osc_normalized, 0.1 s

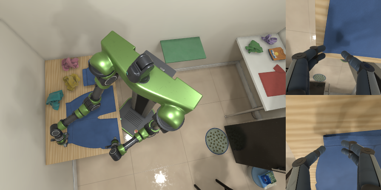R 625 -311 70, 0 0 -100, -67 -74 0, 40, tips 0 -29 146, 12 28 146, -12 28 146. L 390 59 70, 0 0 -100, -64 -77 0, 40, tips 0 29 146, 12 -28 147, -12 -28 147. Base. Camera 294 127 1524, -28 -11 -95, -61 79 9

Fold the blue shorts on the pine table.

[0.001, 0.014, -0.042, 0.003, 0.007, 0.000, 0.36, 0.000, 0.000, 0.000, 0.000, 0.000, 0.000, 0.000, 0.000, 0.000, 0.009, 0.007, -0.042, -0.002, -0.006, -0.022, 0.37, 0.000, 0.000, 0.000, 0.000, 0.000, 0.000, 0.000, 0.000, 0.000, 0.000, 0.000, 0.000]
